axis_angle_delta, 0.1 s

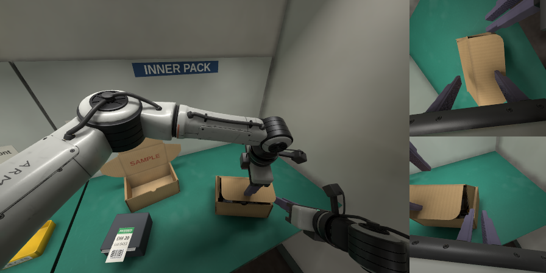R 483 -223 131, 74 17 -65, 5 -98 -20, 18. L 511 -94 196, 34 2 -94, -94 -5 -34, 85. Base. Camera 158 12 590, 84 11 -53, 13 -99 0

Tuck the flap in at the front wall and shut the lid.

right position: 1.7 0.0 -2.0; rotation: 0.51 0.78 0.36 0.9
left position: 0.0 0.0 0.0; rotation: 0.59 -0.72 -0.36 0.1; gripper: 8.5
base: 0.0 0.0 0.0
